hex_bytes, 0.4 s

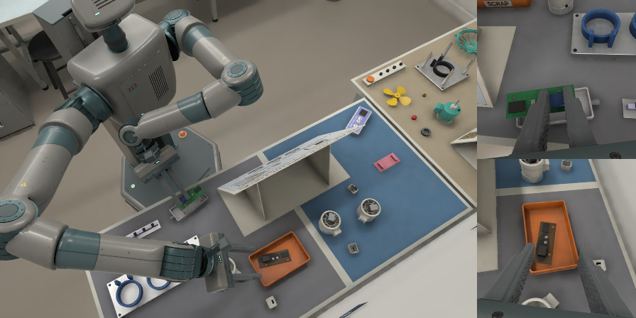R 2 901 179, 62 77 14, 21 0 -98, 60. L -219 959 393, 43 76 -49, -75 1 -66, 19. Base. Camera 1029, -4 87 48, 100 4 0

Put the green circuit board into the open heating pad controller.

80080080080080080088577681D895800800800FFD800800800
